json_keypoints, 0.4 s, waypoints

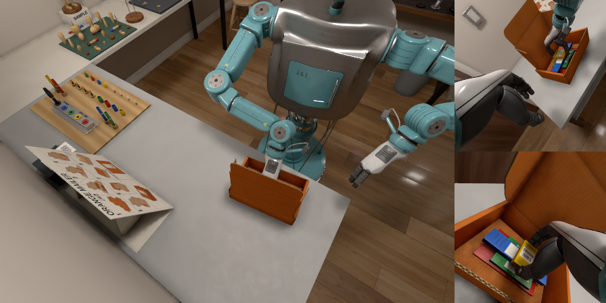R 555 -1 61, 0 0 -100, 100 -1 0, 55, tips 15 12 124, 21 81 125, 4 83 125. L 457 249 182, 0 0 -100, -89 45 0, 47, tips 15 -16 125, 21 -78 126, 4 -78 125. Base. Camera 932 63 853, -47 -28 -83, -45 89 -5
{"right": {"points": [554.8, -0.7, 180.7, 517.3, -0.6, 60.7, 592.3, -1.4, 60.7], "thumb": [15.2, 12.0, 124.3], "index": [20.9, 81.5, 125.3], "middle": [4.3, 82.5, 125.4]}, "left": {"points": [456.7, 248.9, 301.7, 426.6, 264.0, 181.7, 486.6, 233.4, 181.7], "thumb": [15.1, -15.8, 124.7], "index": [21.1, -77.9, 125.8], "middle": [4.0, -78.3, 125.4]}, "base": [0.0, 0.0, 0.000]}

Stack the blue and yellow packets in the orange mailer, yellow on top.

{"right": {"points": [554.6, -1.2, 170.7, 517.9, -0.8, 50.6, 592.0, -1.4, 50.9], "thumb": [15.0, 10.8, 124.2], "index": [20.9, 82.4, 125.3], "middle": [4.3, 83.4, 125.2]}, "left": {"points": [456.6, 248.8, 301.8, 426.3, 264.0, 181.8, 486.7, 233.2, 181.8], "thumb": [15.3, -15.4, 124.7], "middle": [4.1, -77.9, 125.6]}, "base": [0.1, 0.0, 0.000]}
